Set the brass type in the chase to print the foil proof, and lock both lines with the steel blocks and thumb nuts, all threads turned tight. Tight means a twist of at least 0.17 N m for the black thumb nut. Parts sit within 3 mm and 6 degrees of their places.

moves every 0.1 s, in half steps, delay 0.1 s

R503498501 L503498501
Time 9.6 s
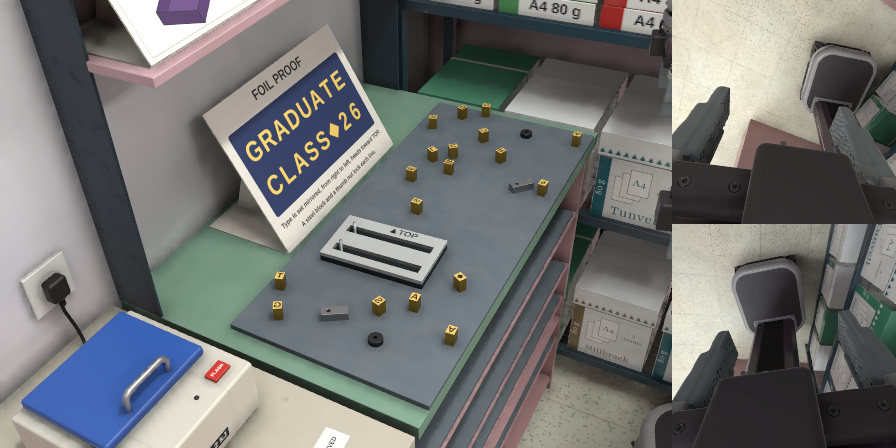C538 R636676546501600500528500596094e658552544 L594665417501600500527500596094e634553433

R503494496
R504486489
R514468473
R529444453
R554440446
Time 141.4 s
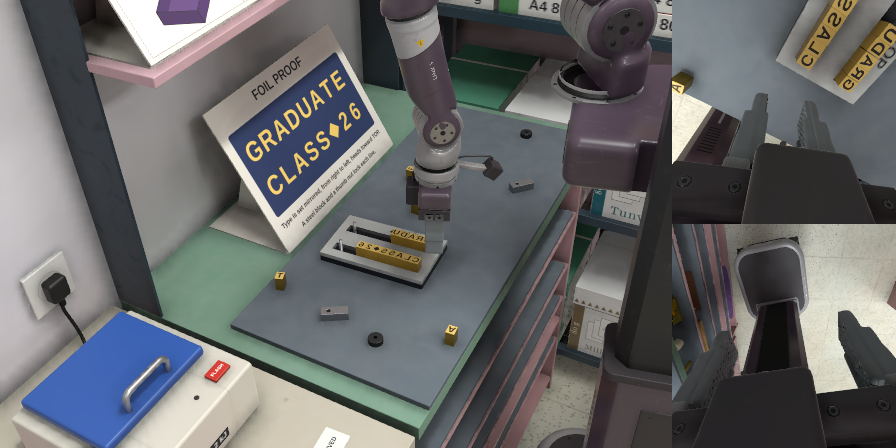C538 R669662521500600499596499472094e675541494 L529706488500600500511500599030e523579484

B496488565
B496488564
B497490555
B497492543
B498495526
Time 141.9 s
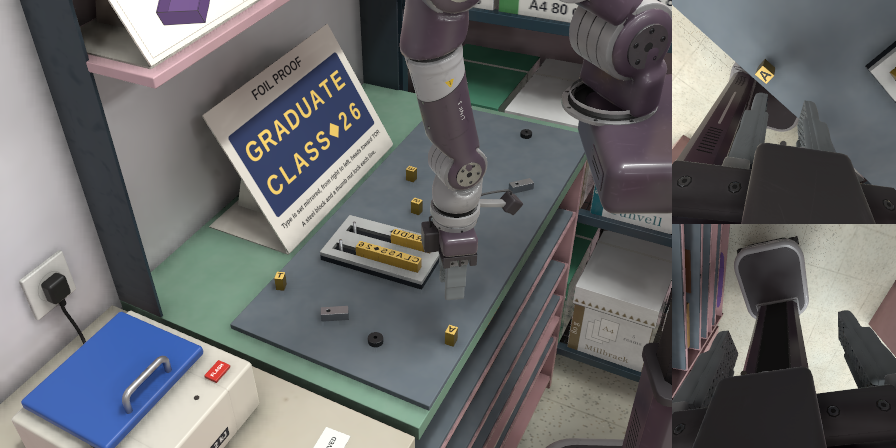C538 R663662524500600499600499493094e674541500 L533706464500600500490500599030e527579461

hold
hold
hold
hold
hold
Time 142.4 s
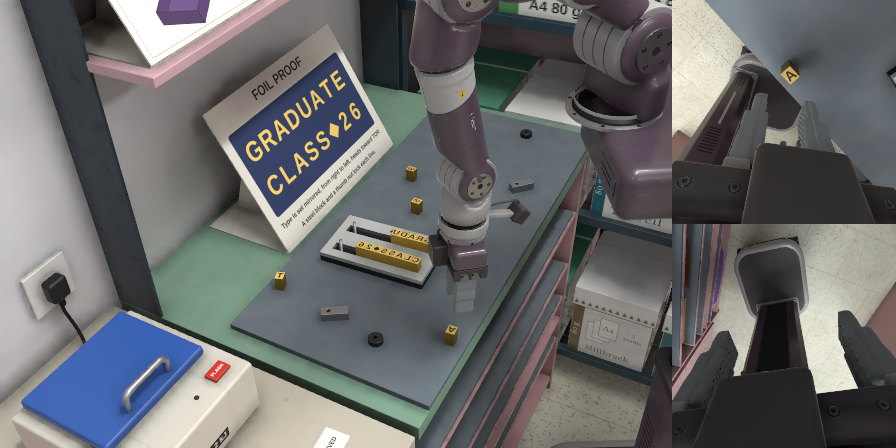C538 R662662525501600499600499497094e674541501 L534706459500600500485500599030e529579456

hold
L503498501500490500500
L503498501500474500500
L501498502500446500500
L503498501500420500500
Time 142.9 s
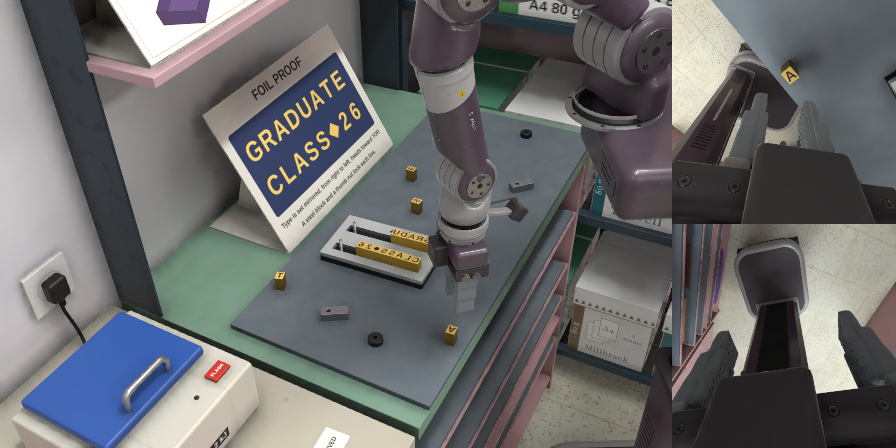C538 R662662525500600499600499497094e674541501 L534706459500600500471500596030e529579456

L502498499500402500500
L502498499500398500500
L503498501501396502500
L503500501501394502500
L503506501500394500500
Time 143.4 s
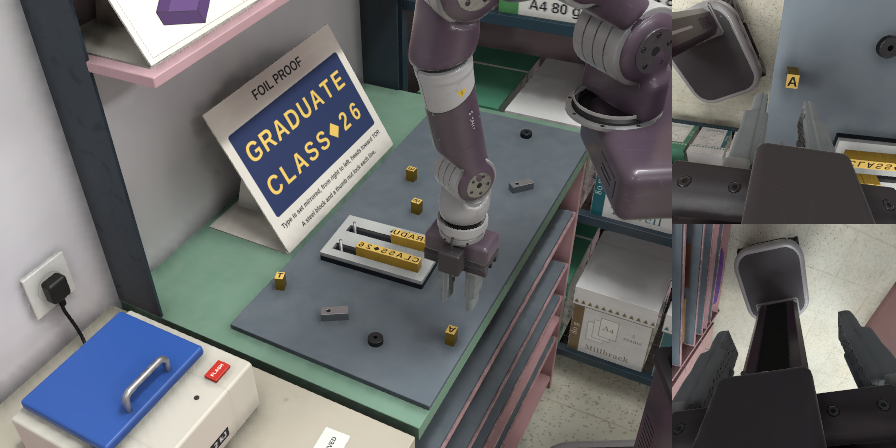C538 R662662525501600499600499497094e674541501 L534706459500600500410500543030e529579456

L501514502500394500500
L501526502500394500500
L503536501501396502500
L502538499501400502500
L502534499500408500500
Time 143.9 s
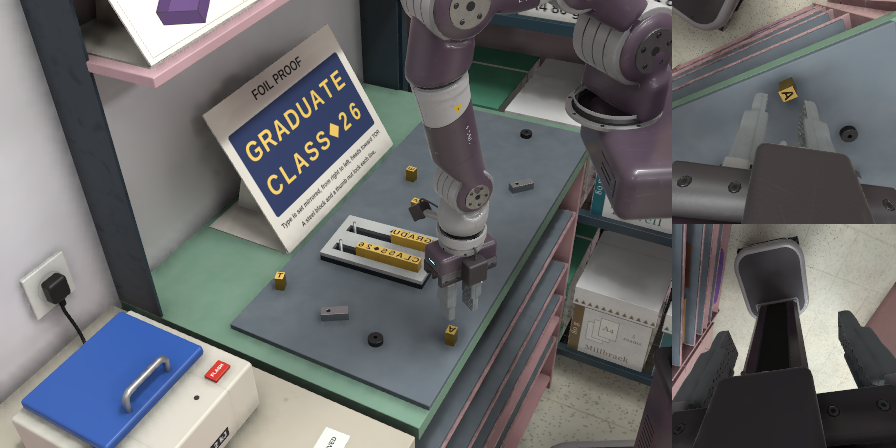C538 R662662525500600499600500497094e674541501 L534712459501600500415500447030e527585455

L503524501500434500500
L503514501498462501500
L503504501498484501500
hold
hold
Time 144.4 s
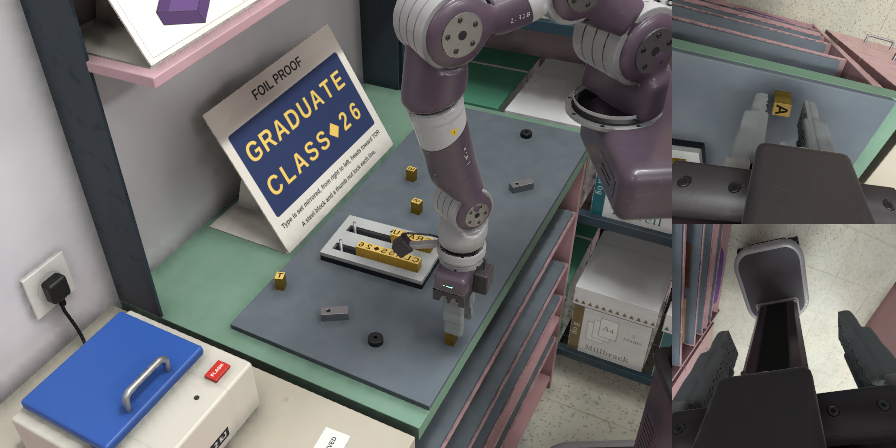C538 R662662525500600499600500497094e674541501 L534718458501600500453500412030e525592455

hold
L503510501
L503524501
L503530501
L503528501
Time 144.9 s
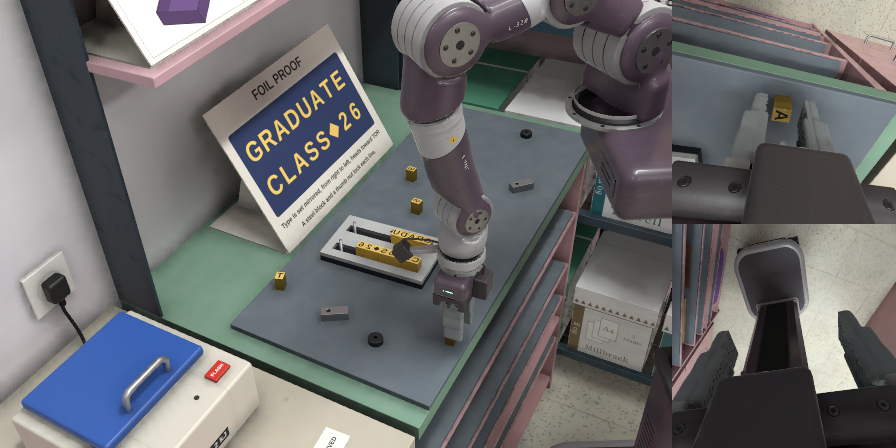C538 R662662525500600499600500497094e674541501 L534722458501600500453500412030e525595454

L503522501
L503512501
L503504501
hold
hold
L501498502501500502470
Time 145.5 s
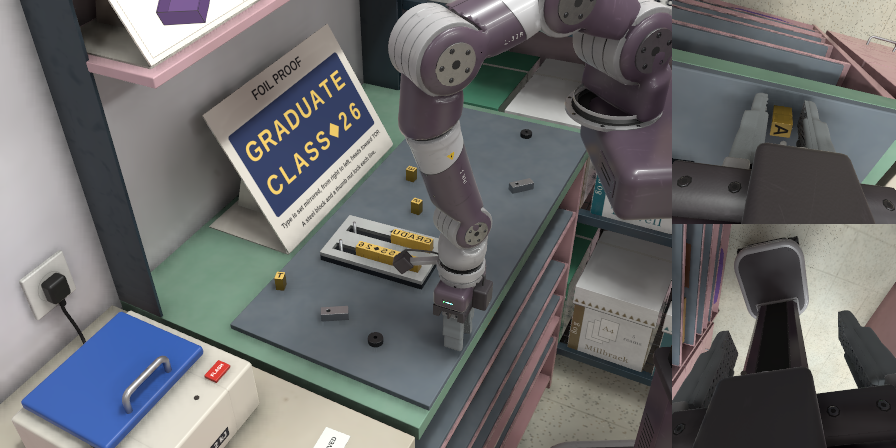C538 R662662525500600499600500497094e674541501 L534726458501600500453500412030e524600454

hold
L503498501500500500500
hold
hold
hold
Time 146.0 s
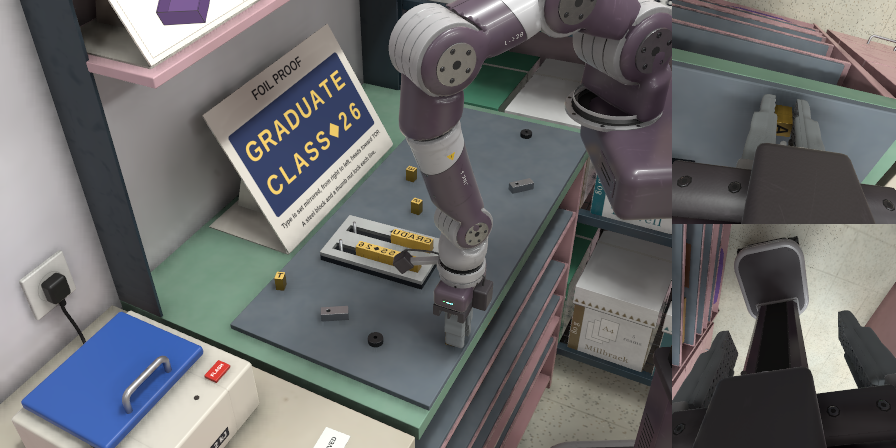C538 R662662525500600499600499497094e674541501 L534726458500600500453500412017e524600454

L503484501
L503466501
L501444502500502500500
L499434507500508500500
L493452523500530500500
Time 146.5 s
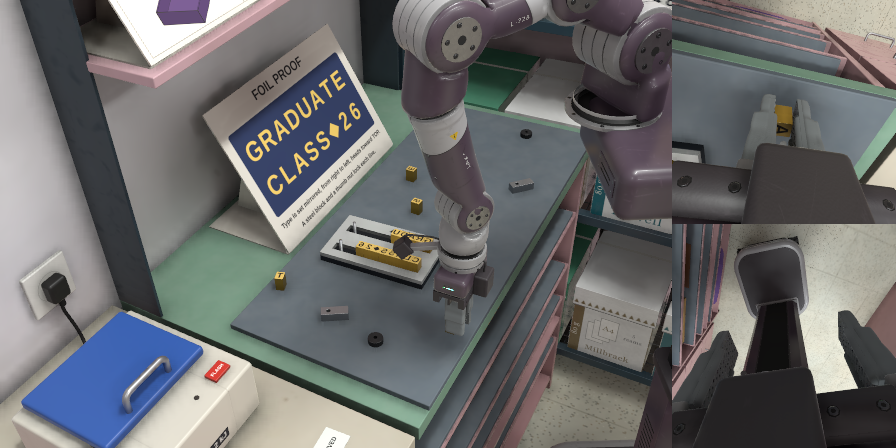C538 R662662525501600499600499497094e674541501 L534718459500600500452500412017e525593454

L484478541499556498500
L476492558499580498500
L472498568502592499500
Re502500499 L472500571503598501500e475500574
L473498570503598501500
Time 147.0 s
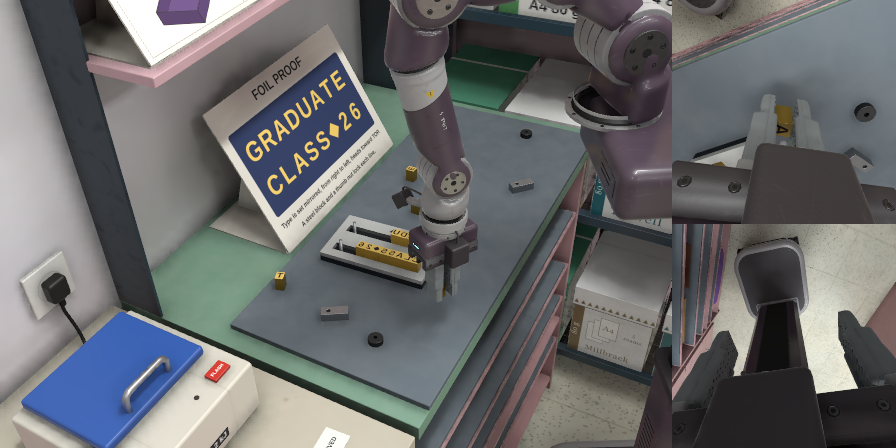C538 R662662526501600499600499497094e674541501 L528713474501600499405500469017e521586474

L475498569503598501500
L473498570500600500500
L473498570500600500500
L472498571502600499500
L471498569502600499500
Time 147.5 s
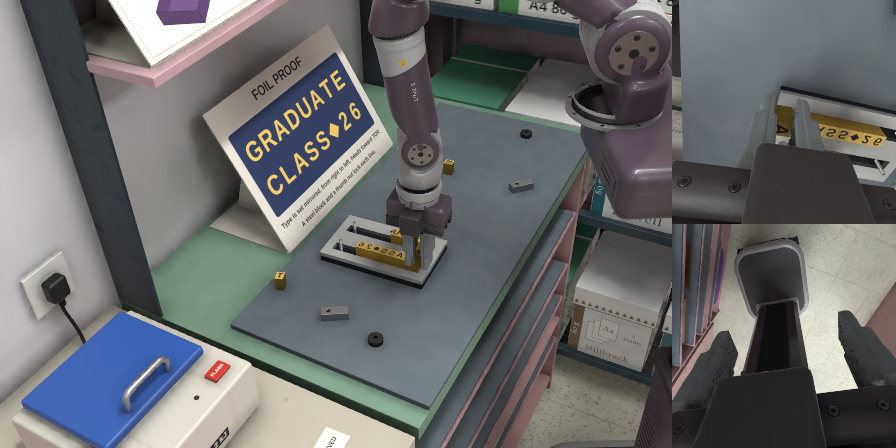C538 R662662525500600499600499497094e674541501 L521713491500600499414501550017e520586490

L471498569501600502500
L471498569501600502500
L473498570502600499500
L471498569500598500500
L472500566500596500500
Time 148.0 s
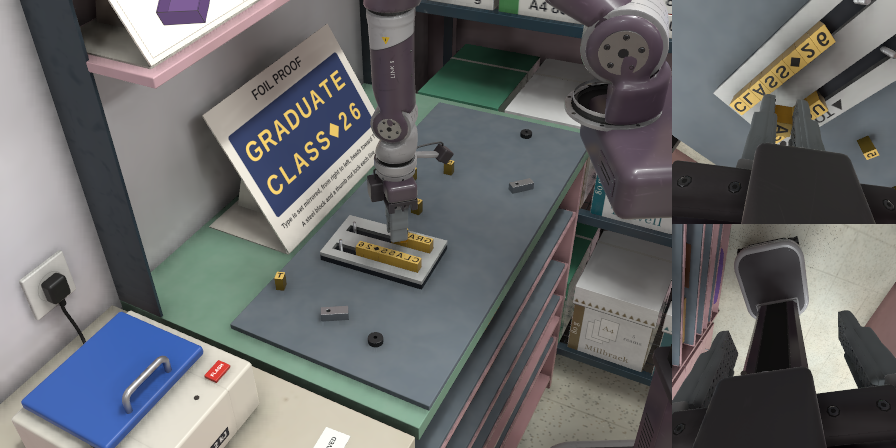C538 R662662526500600499600499497094e674541501 L513713510500600500490500600017e522586506

L478504557500582500500
L485508543501562502500
L491506524501536502500
L499502507
L500500500502502499500
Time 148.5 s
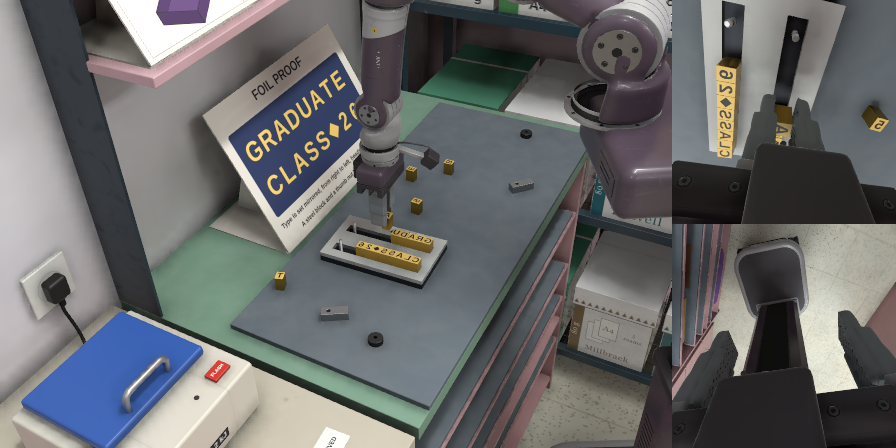C538 R662662526500600499600499497094e674541501 L508715522500600499546501589017e523589515

hold
L502498499
hold
L502500499
L503510496
L503522496
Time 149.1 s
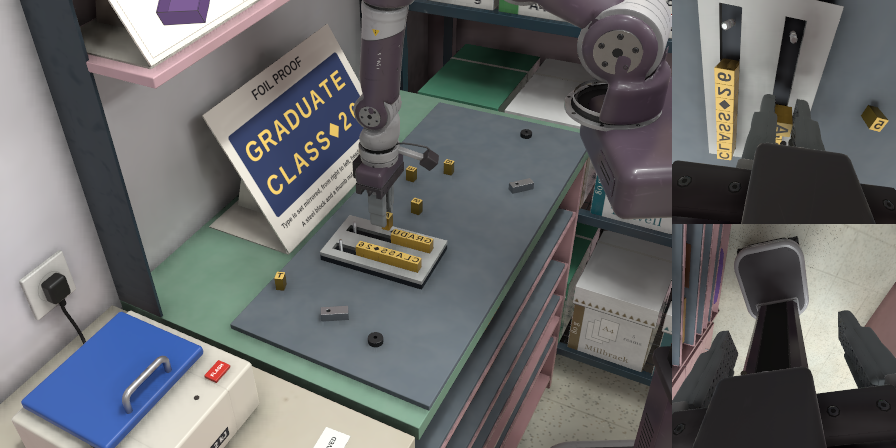C538 R662662526500600499600499497094e674541501 L508715522500600500547500588017e522590515

L503526496
L503522496
L504516498
L504512498
L504508498
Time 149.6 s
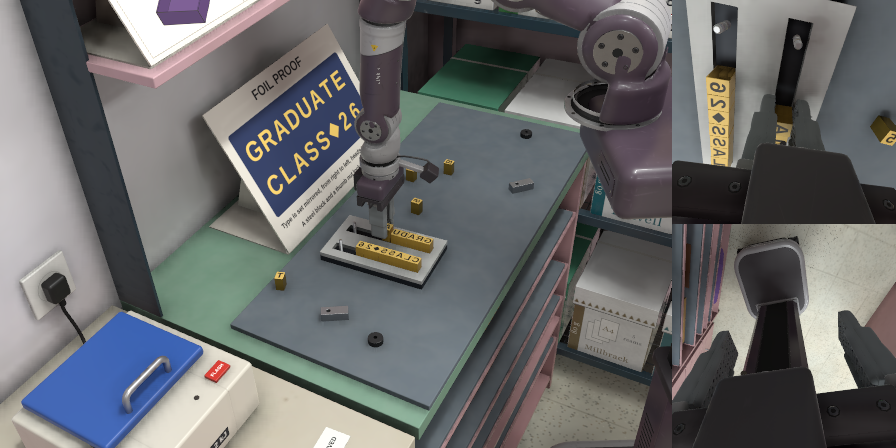C538 R662662526500600499600499497094e674541501 L508722522500600500547500588017e521596516

L504504498
L504502498
hold
hold
hold
L502498499500500500513
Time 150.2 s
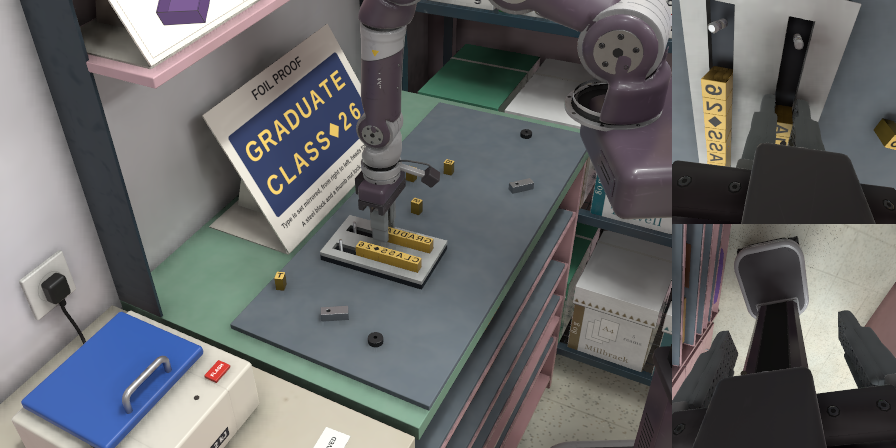C538 R662662526500600499600499497094e674541501 L508723521500600500547500588017e520597516

hold
hold
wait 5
L503498496
hold
hold
